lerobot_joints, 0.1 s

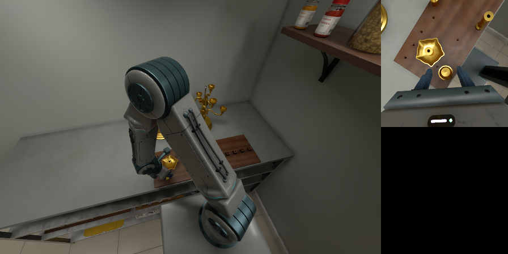R joints -34 31 15 138 -63 31 -21, 333 180 88, 21 -28 -94, -79 -61 1, 62. Torso joints 603. Base. Camera 0 131 783, 65 -16 -75, -24 -97 0
{"j1.pos": -33.7, "j2.pos": 31.1, "j3.pos": 14.8, "j4.pos": 138.1, "j5.pos": -63.1, "j6.pos": 31.4, "j7.pos": -20.6, "grip.pos": 56, "t1.pos": 603.5, "forward.pos": 0.0, "left.pos": 0.0, "turn_left.pos": 0.0}

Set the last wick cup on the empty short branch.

{"j1.pos": -36.6, "j2.pos": 34.4, "j3.pos": 12.5, "j4.pos": 138.1, "j5.pos": -68.4, "j6.pos": 29.0, "j7.pos": -14.4, "grip.pos": 56, "t1.pos": 603.6, "forward.pos": 0.0, "left.pos": 0.0, "turn_left.pos": 0.0}
